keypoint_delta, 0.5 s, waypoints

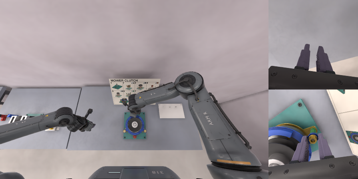R 5 793 120, 0 100 0, 34 0 94, 26. L -326 744 21, 0 100 0, 87 0 -50, 20. Base. Head 0 67. Camera 901, 0 92 39, 100 0 0

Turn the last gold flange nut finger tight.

R500500500545499508453499491 L500500500501499500501499500 B500500500
